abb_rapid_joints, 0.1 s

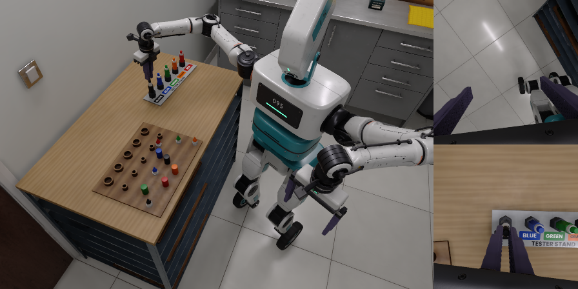R joints 79 105 -73 88 -93 93 -121, 278 -679 142, 3 -12 -99, -97 -24 0, 11. L joints -17 130 35 103 130 -93 32, 387 328 308, 0 0 -100, 0 -100 0, 128. Torso joints 382. Base. Camera 865 448 1129, -43 -46 -78, -74 67 1
T_ROB_R: MoveAbsJ [79.1,105.0,-73.1,87.9,-93.3,92.8,-120.7], vmax, fine, tool0;
T_ROB_R: g_MoveTo 11.5;
T_ROB_L: MoveAbsJ [-17.0,129.7,35.4,102.7,129.6,-92.8,32.0], vmax, fine, tool0;
T_ROB_L: g_MoveTo 128.0;
Set_torso [381.6];
Set_base [0.0,0.0,0.0];

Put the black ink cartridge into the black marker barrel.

T_ROB_R: MoveAbsJ [77.5,105.4,-76.7,88.1,-92.5,88.1,-120.5], vmax, fine, tool0;
T_ROB_R: g_MoveTo 0.0;
T_ROB_L: MoveAbsJ [-17.1,130.0,35.6,102.5,129.8,-92.9,32.1], vmax, fine, tool0;
